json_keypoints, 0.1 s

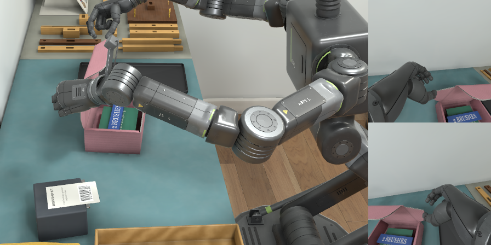R 654 -200 993, 23 70 -67, 95 -31 0, 27, tips 15 26 124, 24 68 125, 7 68 125, -10 40 66, -21 39 60. L 709 176 1001, 3 -74 -67, -100 -3 -1, 27, tips 15 -26 124, 21 -68 125, 4 -68 126, -12 -68 121, -27 -71 109. Base. Camera 611 1386 1722, -12 -83 -55, -99 10 5
{"right": {"points": [626.4, -285.0, 1073.3, 631.9, -193.2, 992.8, 676.5, -207.7, 992.9], "thumb": [15.1, 25.8, 124.5], "index": [24.0, 67.7, 124.9], "middle": [6.7, 67.6, 125.1], "ring": [-9.7, 40.1, 66.1], "little": [-21.5, 38.7, 59.6]}, "left": {"points": [705.2, 265.4, 1080.7, 685.0, 175.4, 1000.5, 732.2, 176.8, 1000.9], "thumb": [15.2, -25.6, 124.4], "index": [20.9, -68.0, 125.3], "middle": [3.8, -67.8, 125.5], "ring": [-12.4, -68.2, 121.3], "little": [-27.2, -70.5, 109.0]}, "base": [0.0, 0.0, 0.000]}

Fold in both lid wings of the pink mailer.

{"right": {"points": [634.5, -263.8, 1054.4, 642.9, -173.6, 973.6, 677.3, -184.2, 973.5], "thumb": [16.1, 35.8, 122.5], "index": [23.0, 64.7, 124.9], "middle": [5.7, 63.6, 124.1], "ring": [-9.7, 40.1, 64.1], "little": [-21.5, 39.7, 57.6]}, "left": {"points": [694.0, 243.2, 1057.5, 679.1, 152.9, 977.3, 720.2, 155.2, 977.6], "thumb": [15.2, -27.6, 124.4], "index": [20.9, -66.0, 125.3], "middle": [3.8, -64.8, 125.5], "ring": [-12.4, -66.7, 121.3], "little": [-27.2, -69.0, 109.0]}}
